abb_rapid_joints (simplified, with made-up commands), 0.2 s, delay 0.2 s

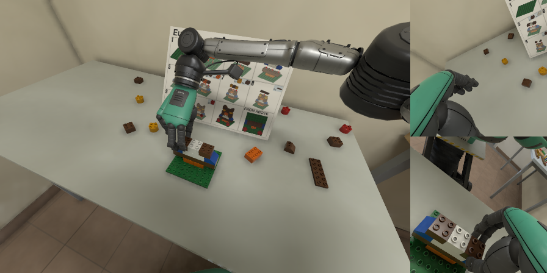R joints 120 21 -105 78 142 -88 -99, 486 -13 84, -2 1 -100, -87 49 2, 26, tips 16 26 124, 24 66 125, 7 66 125, -10 42 56, -22 42 51. L joints 121 70 -56 106 91 -100 27, 497 299 332, 0 -1 -100, -99 17 0, 96, tips 15 12 123, 21 -106 124, 4 -106 125, -13 -107 122, -28 -104 102. Torso joints 116. Base. Head -9 29. Camera 220 -14 384, 67 -14 -73, -15 -99 5
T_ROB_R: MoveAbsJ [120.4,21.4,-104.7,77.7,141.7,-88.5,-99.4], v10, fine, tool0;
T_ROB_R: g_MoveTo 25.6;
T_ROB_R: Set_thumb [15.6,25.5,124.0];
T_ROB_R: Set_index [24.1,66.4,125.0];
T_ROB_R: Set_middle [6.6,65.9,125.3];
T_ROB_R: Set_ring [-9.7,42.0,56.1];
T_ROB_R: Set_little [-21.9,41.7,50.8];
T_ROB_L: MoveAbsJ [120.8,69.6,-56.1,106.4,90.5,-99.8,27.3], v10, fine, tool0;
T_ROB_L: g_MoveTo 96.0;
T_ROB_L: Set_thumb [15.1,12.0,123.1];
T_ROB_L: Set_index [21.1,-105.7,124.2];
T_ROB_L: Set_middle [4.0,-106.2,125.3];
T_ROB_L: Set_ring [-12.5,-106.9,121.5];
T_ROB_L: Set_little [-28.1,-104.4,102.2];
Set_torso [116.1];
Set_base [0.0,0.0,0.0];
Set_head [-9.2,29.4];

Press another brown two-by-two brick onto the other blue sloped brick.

T_ROB_R: MoveAbsJ [120.9,21.6,-103.9,77.8,141.8,-89.4,-98.7], v40, fine, tool0;
T_ROB_R: g_MoveTo 31.0;
T_ROB_R: Set_thumb [15.3,22.4,124.3];
T_ROB_R: Set_index [24.2,69.4,125.3];
T_ROB_R: Set_middle [6.6,69.0,125.6];
T_ROB_R: Set_ring [-10.1,41.4,56.8];
T_ROB_R: Set_little [-21.4,41.3,51.0];
T_ROB_L: MoveAbsJ [121.0,69.6,-56.0,106.3,90.6,-99.9,27.3], v10, fine, tool0;
Set_head [-9.1,29.4];
